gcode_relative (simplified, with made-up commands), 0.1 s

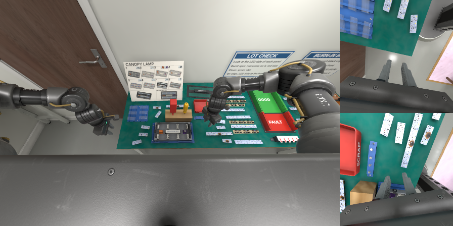R 412 -247 109, -11 -6 -99, -88 -45 12, 32. L 352 349 142, 1 0 -100, -100 0 -1, 28. Base. Camera 116 0 782, 48 0 -88, 0 -100 0

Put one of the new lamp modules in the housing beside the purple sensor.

T1 G91 G1 X1.6 Y-23.2 Z-4.3 A-0.3 B0.4 C-4.3 S32.0
